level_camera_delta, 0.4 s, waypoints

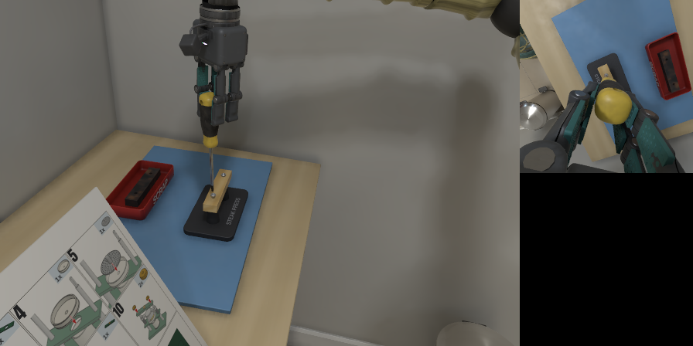R -55 293 682, -1 100 -1, -65 0 76, 31. Base. Camera 1360, 4 53 85, 100 -7 0

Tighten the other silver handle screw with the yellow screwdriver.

R494499501500402501491 B500500500
